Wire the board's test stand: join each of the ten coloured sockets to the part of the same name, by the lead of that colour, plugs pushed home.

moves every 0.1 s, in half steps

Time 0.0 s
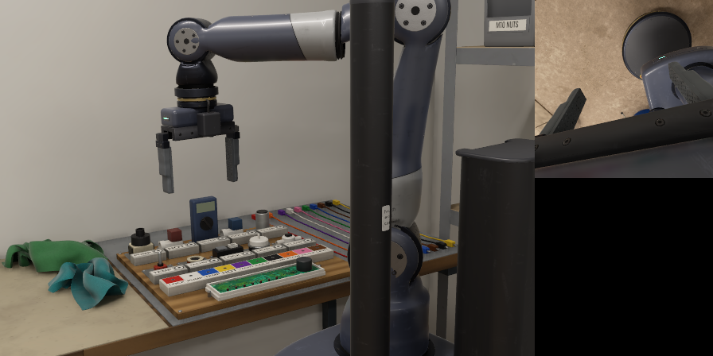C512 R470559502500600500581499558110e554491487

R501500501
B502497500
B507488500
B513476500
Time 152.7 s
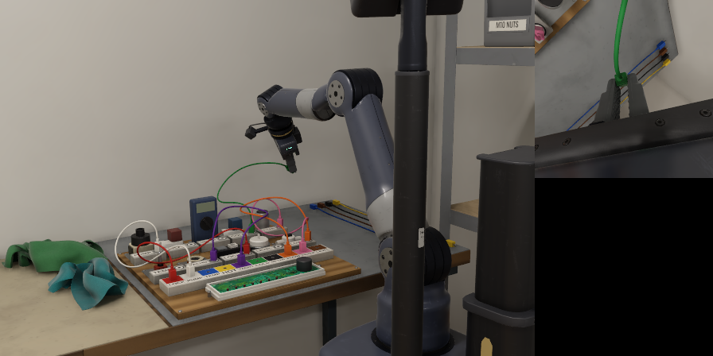C512 R514590681519587546481457588013e546527580

R473478394496534541500
R472478393496534541500
R472478395494532540500
R472480395496532538500
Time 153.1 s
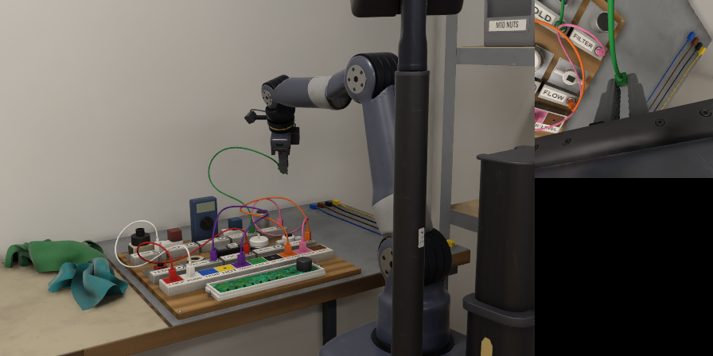C512 R509586661505591542512458590013e554519564

R472480395496532538500
R470482394496530538500
R470484394496530538500
R472488395496530535500
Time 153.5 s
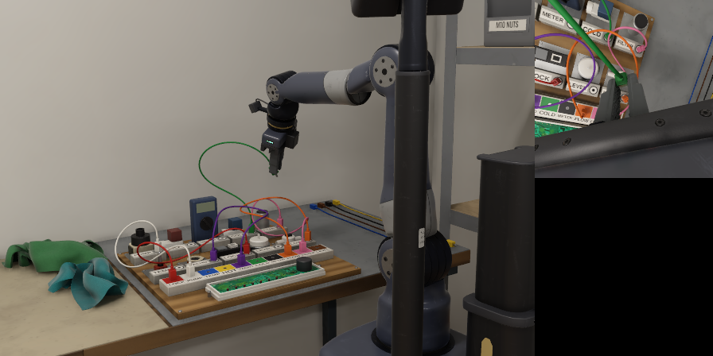C512 R502582635487590541547469583013e564515547

R470494394496528535500
R470504394496526533500
R470514397497526531500
R472532404497524528500
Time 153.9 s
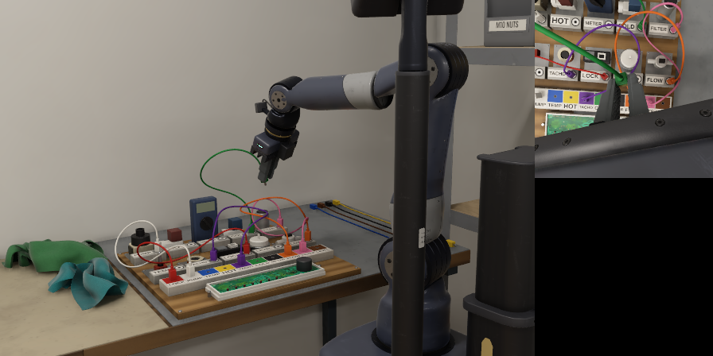C512 R495582613474586543569485571013e577516536

R474550410496522527500
R479572431497518523500
R484586453497512517500
R491588475499506510500
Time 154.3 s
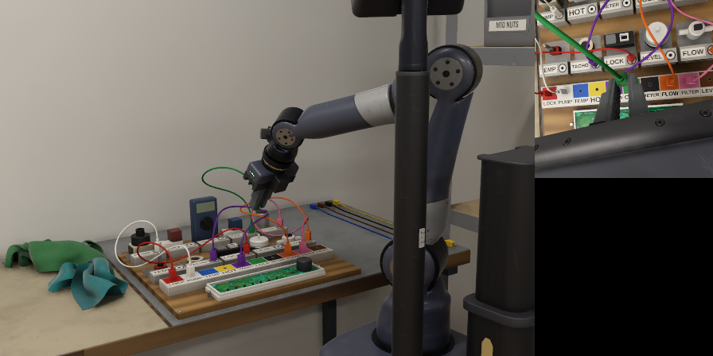C512 R490596597466582546579498561013e582516535

R497576492499502504500
R500562500
R501548504
R503542506
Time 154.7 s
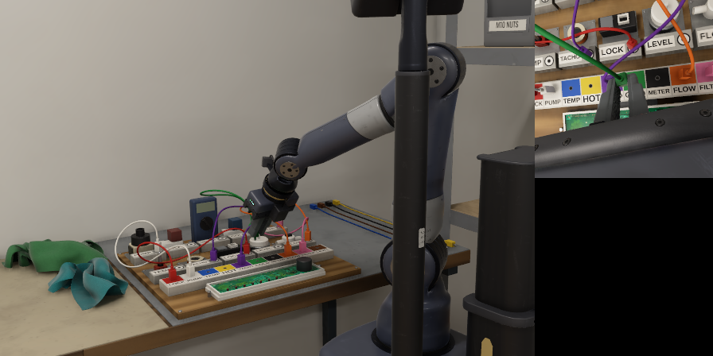C512 R490610596465582546579500561013e575515539

R503542506
R503538506
R504530507
R504520507
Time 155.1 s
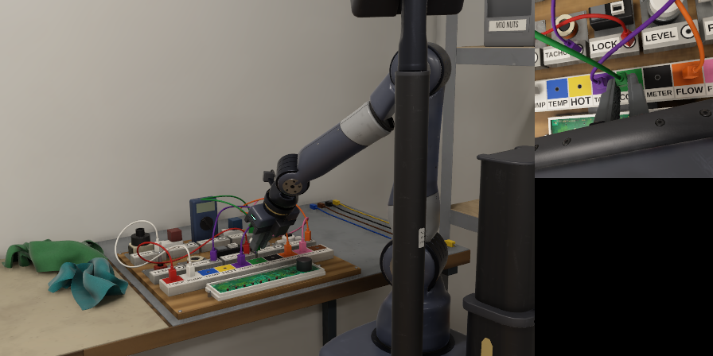C512 R490618597465582545579500561013e569515541

R504512507
hold
hold
hold
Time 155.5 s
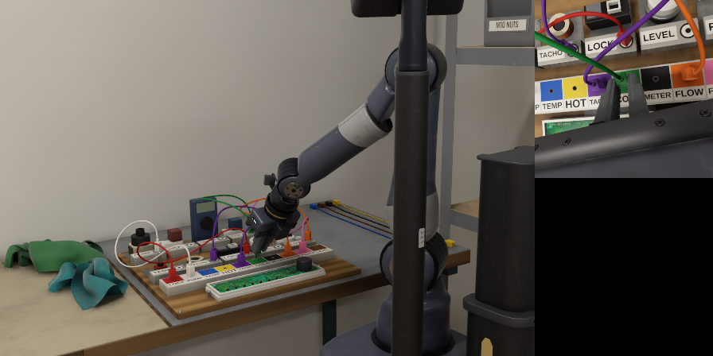C512 R491620598465582545579500561013e568515542

hold
hold
hold
hold
R501506501
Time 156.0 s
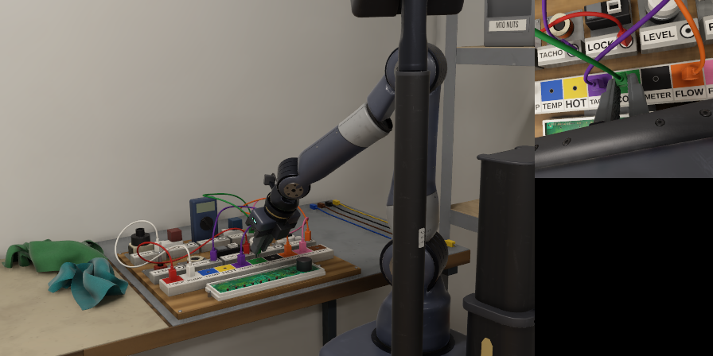C512 R491620598465582545579500561013e568515542

R501514501
R500516500
R500512500501500501500
R501514501
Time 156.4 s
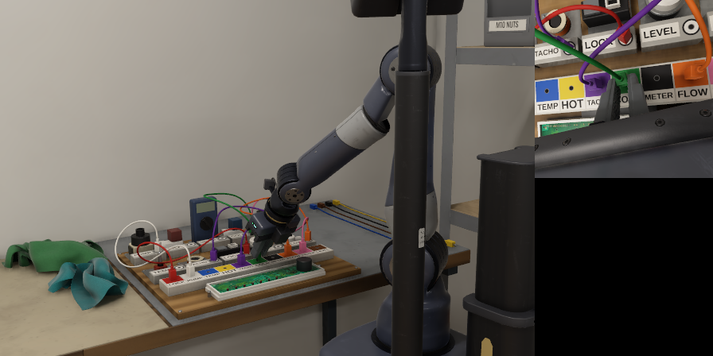C512 R491623598465582546579500561013e566515543

R501516501
hold
hold
R500516500
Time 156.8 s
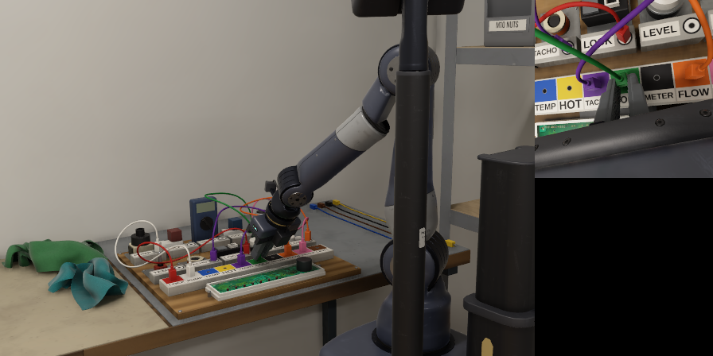C512 R491624598464581547579500561013e565515544

R500520500
R500524500
R500528500
hold
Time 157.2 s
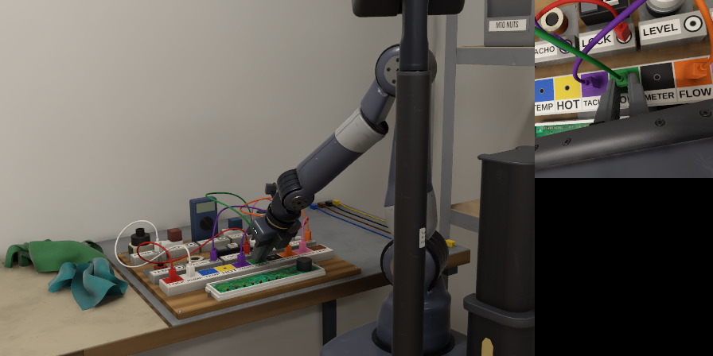C512 R491625598464580547579500561013e563515544

R500522500
R500522500496500496500
hold
hold
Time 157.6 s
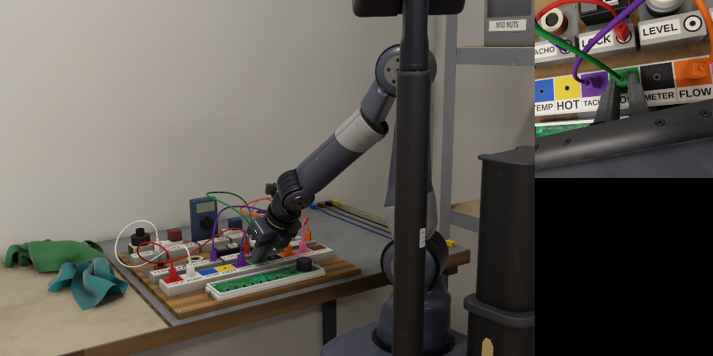C512 R491625598464580547580500561013e563515544

R500512500
R500502500496500496510
R500500500
hold
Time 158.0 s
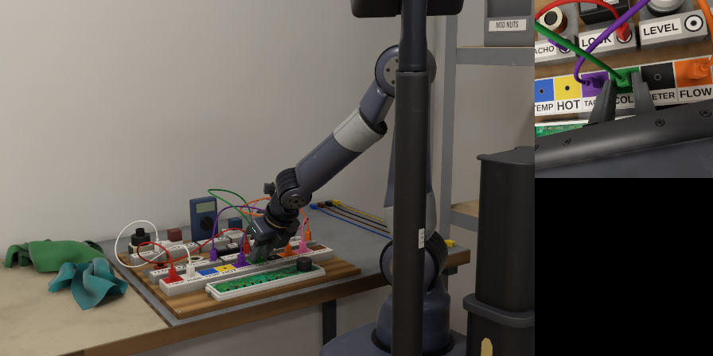C512 R491625598465582546580500561023e564515544

hold
hold
hold
hold
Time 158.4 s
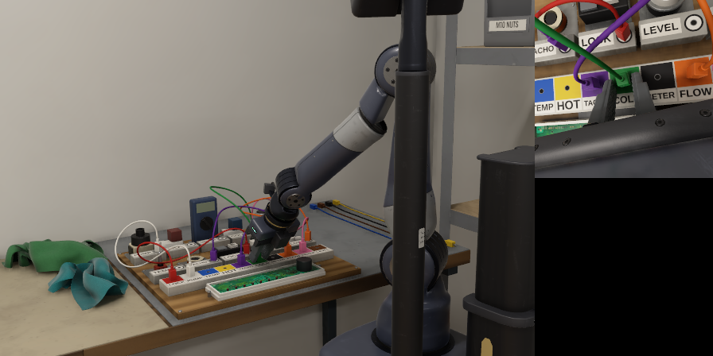C512 R491625598465582546580500561023e564515544

hold
R501500501
hold
hold
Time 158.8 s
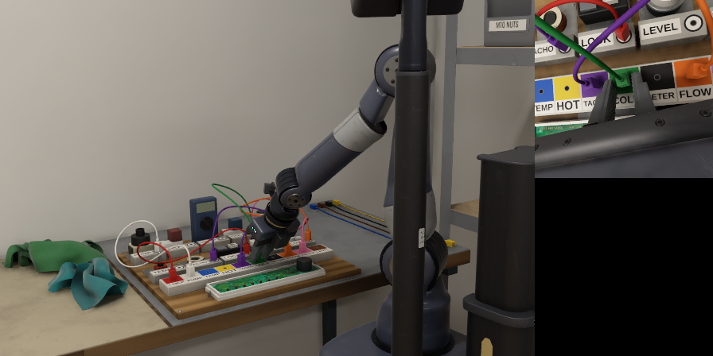C512 R491625598465582546580500561023e564515544

R501500501
hold
hold
hold
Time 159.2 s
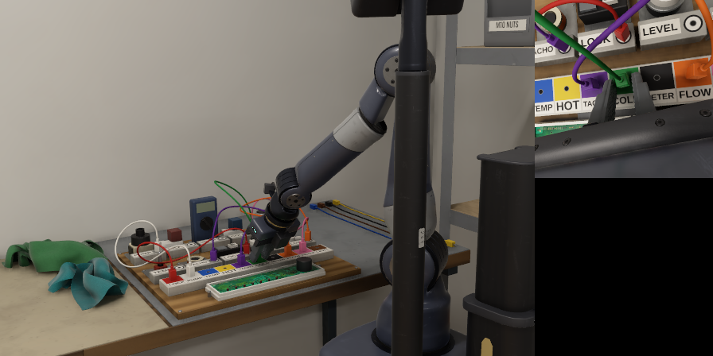C512 R491625598465582546580500561023e563515544

hold
hold
hold
hold
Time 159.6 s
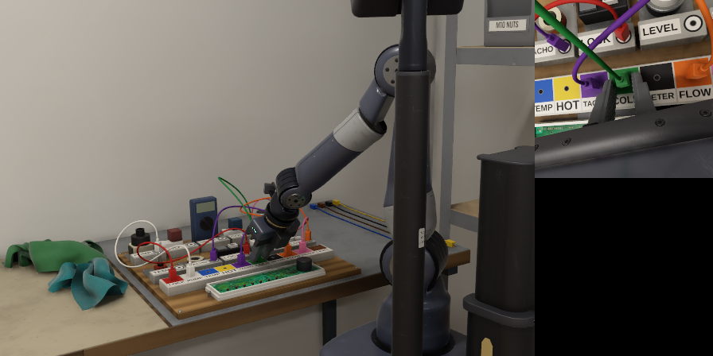C512 R491625598465582546580500561023e563515544

hold
hold
hold
hold
